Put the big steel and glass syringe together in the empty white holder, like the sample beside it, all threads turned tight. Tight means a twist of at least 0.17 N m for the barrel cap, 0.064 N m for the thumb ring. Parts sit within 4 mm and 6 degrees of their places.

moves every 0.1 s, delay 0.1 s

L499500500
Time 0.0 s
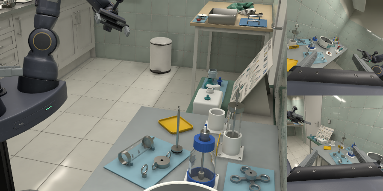C526 R415596493593508535536473411110e338523503 L474588586517507402412456482110e416526625

R499500500 B502502504
B509507515
B518515530
B526522544
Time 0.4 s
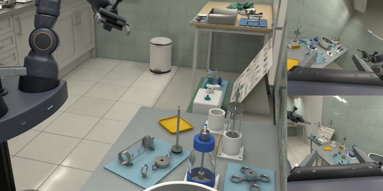C526 R419596495592508538539473412110e340523503 L475588590520507402412457479110e416526626

L504501501 B533528555
B538533565
B542537573
B542538575
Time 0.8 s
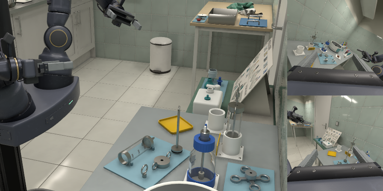C526 R448596509584508553553473420110e366523504 L488588612536507407417457465110e422526637

B542538574
R498499500 B541537572
B536532563
B531527554
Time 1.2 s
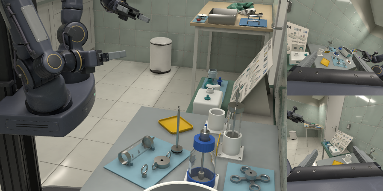C526 R481596535571509570569473433110e402523512 L498588644555507417427456448110e428526654

B524520542
B516513527
B507506512
hold
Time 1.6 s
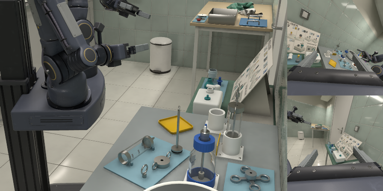C526 R494596551563509577576473441110e421523520 L499588661564507423433456440110e429526665

hold
hold
hold
hold
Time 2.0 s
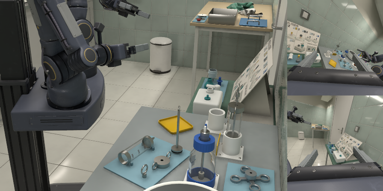C526 R494596550563509577576473441110e422523521 L499588660564507423433456440110e429526665

hold
hold
R499506494499500502460 L501501491502501500460
R499515488497500504460 L504504481504501500460
R500528477495500508460 L507506465506503500460
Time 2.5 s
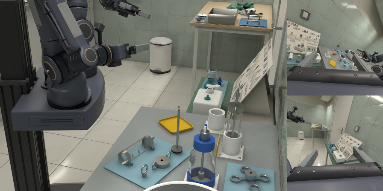C526 R494597550563510577576474441110e423523520 L499588660563508423432457440110e428526665

R500537469493501511500 L510509454508504500500
R500543465492501513463 L511510447510504500500
R499545464492501514500 L511509446511504500460
R498546463492501514500 L511509445511505500460
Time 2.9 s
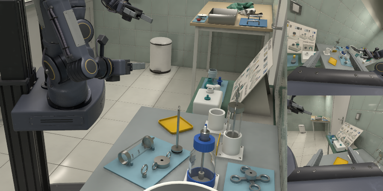C526 R494611538561525575579480442070e433525511 L503592642559516421429464439085e422525662

R499545463491502514500 L511509444511505500460
R499545464490502513500 L511509445510505500472
R498545463491503513500 L511508445510506500500
R498545463491503514500 L511508445510506500500
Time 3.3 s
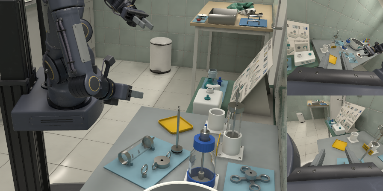C526 R494631522556546570581489442062e444530500 L508596618553528420425473440028e420526663

R499544463491503513500 L512508446510506499500
R498543464490503513500 L512508445510506499500
R498540466491503512500 L512508444509506500500
R499529475493502509500 L511507444509506500500
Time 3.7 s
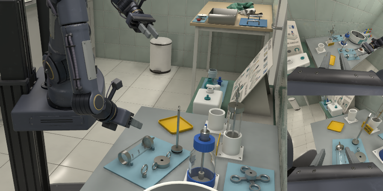C526 R493650507548564561580497440062e454537490 L513600595546540421419482444028e431526666

R499518485496502505500 L511507446509507500500
R498508493 L511507445509507500500
L512508445509507500500
R499499500499500500500 L511508446508507500500
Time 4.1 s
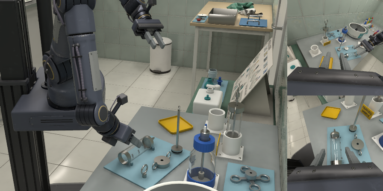C526 R492659499543571555578500438062e458542486 L517603572538551423414489450028e451527663

L511509446508507500500
L511510446508508500500
R499499501 L511512446508508500500
L511514448508508500500
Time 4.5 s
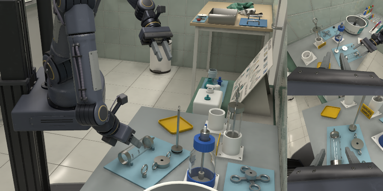C526 R492659499543572554578500438062e458541486 L522608549530560426409495459028e464528642

L511516448508508500500
L510521452508508500500
L509525457507507500500
L507527467505505500500
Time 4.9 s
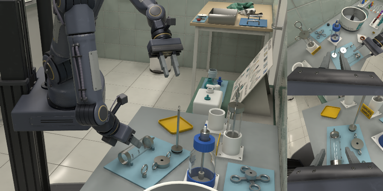C526 R492659499543572554578500438062e458541486 L527615527521569431405499470028e469533616

L505527476503504500500
L503519487
L501511494
hold
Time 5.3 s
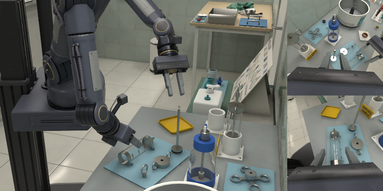C526 R493659499543572554578500438062e458541486 L529626515516573434403500476028e475541604

hold
L499499501
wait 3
R499499501 L499498502
R498498502 L498498502
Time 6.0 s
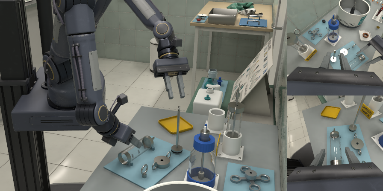C526 R492659499543572555578500438062e458541486 L529627515517573433403500476028e475542603

hold
R499499501
L499499501
hold
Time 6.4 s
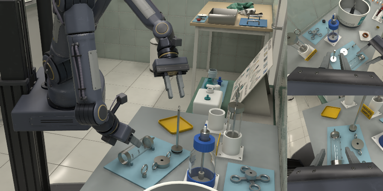C526 R492659499543572554578500438062e458541487 L529627515517573433403500476028e475542603

L499500501
L500501499
L501506496
L501511493
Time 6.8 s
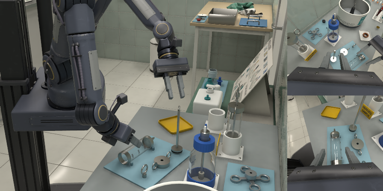C526 R492659499543572555578500438062e458541486 L529627514517573433403500476028e475542603

L501517491
L502521490
L502522491
L501519492
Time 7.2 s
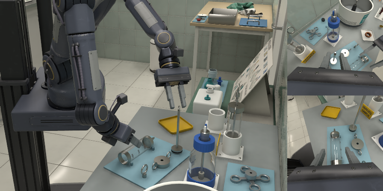C526 R492659499543572555578500438062e458541486 L530635510517573433403500476028e479547599

L501514494
L500508497
L500504499
hold
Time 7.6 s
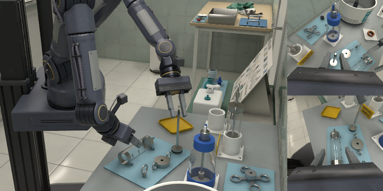C526 R492659499543572555578500438062e458541487 L531641508517573433403500476028e482551596

hold
L499499501500500500472
hold
hold
hold
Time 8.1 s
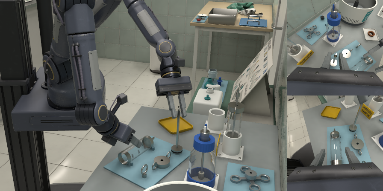C526 R492659499543572555578500438062e458541487 L531641508517573433403500476015e482552596

hold
hold
L498498501
L498493501
L499486500
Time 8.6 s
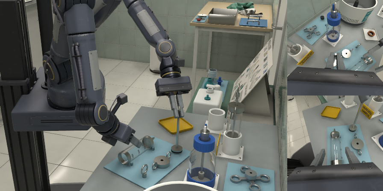C526 R492659499543572555578500438062e458541486 L531641508516573433403500476008e482552596

L500472500
L499462501
L498462501
L499473501
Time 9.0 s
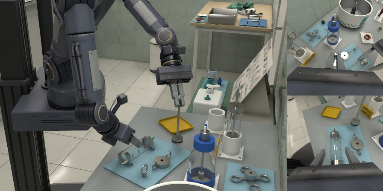C526 R492659499543572555578500438062e458541487 L531629507516573433403500476008e477547596

L500485501
hold
hold
L502499509
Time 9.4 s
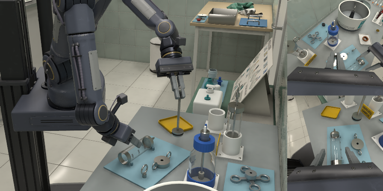C526 R492659499543572555578500438062e458541486 L531624507516573433403500476008e474544597

R499499500 L506499520500498500500
R499499500 L513498535500496500500
R499499499 L517498546500495500500
R499499500 L520498552500495500500
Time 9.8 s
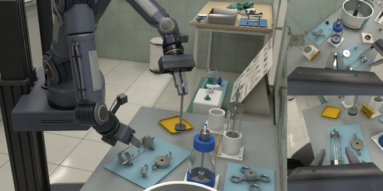C526 R492659499543572555578500438062e458541486 L535624517519573434404500472008e475542602

L521498555500495500500
L520498555500495500500
L520499555500495499500
L520499555500494499500
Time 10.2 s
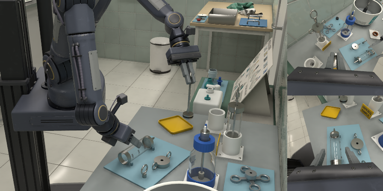C526 R492659499543572555578500438062e458541486 L544624540524573436406500465008e478538616

L521498555500494500500
L520498553500495500500
L518498548500495500500
L513499538500496500500
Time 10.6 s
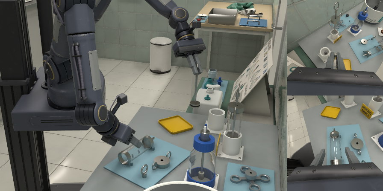C526 R492659499543572555578500438062e458541486 L553623562529573438409500458008e480536629

L508498524
L504499511500499500500
hold
L499499501
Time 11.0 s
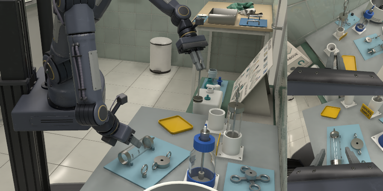C526 R492659499543572555578500438062e458541486 L557623570531573439411500455008e480536634

hold
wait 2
R501504503
R502510505
R505518508
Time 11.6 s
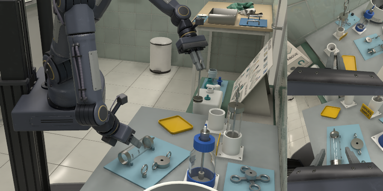C526 R493659499543572554578500438062e458542486 L557623570531573439411500455008e480536634

R507524511500501500500
R507524511
R505521509
R503514506
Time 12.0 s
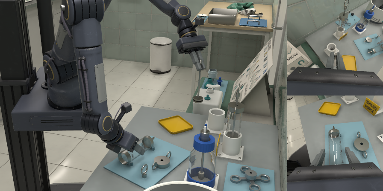C526 R496668503543572554578500437062e464549480 L557623570531573439411500455008e480536634

R501507504
R500502502
hold
hold
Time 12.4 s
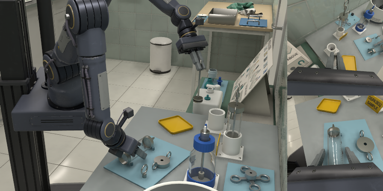C526 R497673504543572554578500437062e466553478 L557623570531573439411500455008e480536634

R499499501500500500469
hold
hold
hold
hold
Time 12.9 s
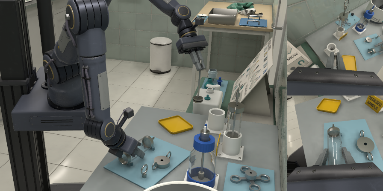C526 R497673504543572554578500437043e466553478 L557623570531573439411500455008e480536634

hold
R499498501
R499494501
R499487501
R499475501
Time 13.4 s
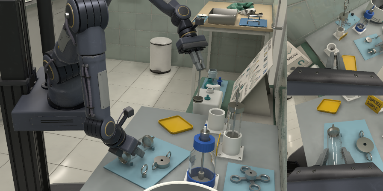C526 R497671504543572554578500437043e466552479 L557623570531573439411500455008e480536634

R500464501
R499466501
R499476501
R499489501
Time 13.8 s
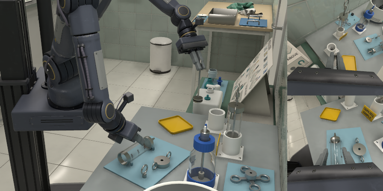C526 R497659504543572554578500437044e460542487 L557623571531573439411500455008e480536634

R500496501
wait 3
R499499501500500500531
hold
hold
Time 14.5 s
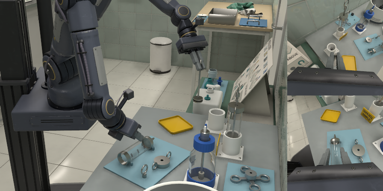C526 R497657504543572554578501437031e458540489 L557623570531573439411500455008e480536634

hold
hold
hold
R499500501
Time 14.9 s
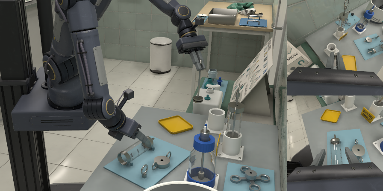C526 R497657504543572554578501437062e458540489 L557623570531573439411500455008e480536634

R499505500
R499512500
R498521500
R498526500
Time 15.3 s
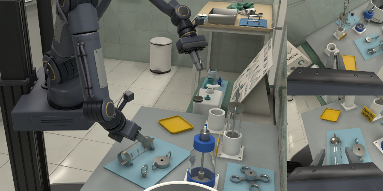C526 R497660504543572554578501437062e460542487 L557623570531573439411500455008e480536634

R498526499
R499522500499501499500
R499515500
R499508501
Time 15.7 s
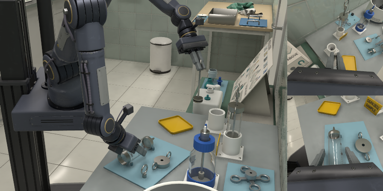C526 R497671504544572554578500437062e465551479 L557623570531573439411500455008e480536634

hold
hold
R499499500
R499499500500500500469
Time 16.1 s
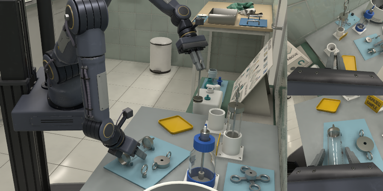C526 R496673504544572554577500437062e466553478 L557623570531573439411500455008e480536634

hold
hold
hold
hold
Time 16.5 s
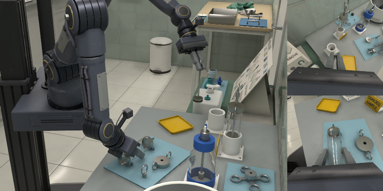C526 R496673504544572554577500437043e466553478 L557623570531573439411500455008e480536634

hold
R499496501
R499491501
R499481501
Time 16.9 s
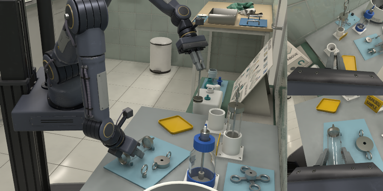C526 R496672504544572554577500437043e466552478 L557623570531573439411500455008e480536634

R499469501
R499464501
R499469501
R499481501
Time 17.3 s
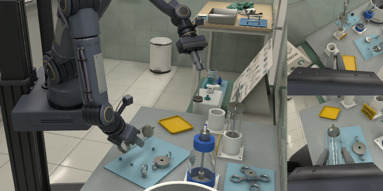C526 R496660504544572553577500437043e461543485 L557623570531573439411500455008e480536634

hold
hold
R499499501
hold
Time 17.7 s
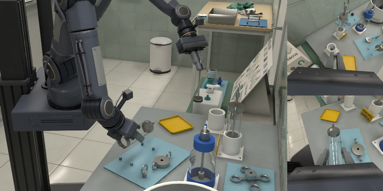C526 R496657504544572554577500437043e458540488 L557623570531573439411500455008e480536634

R501498502499499499500
R503497503498497497500
R508495507496494495500
R512493510494491492500
R516492512492489490500
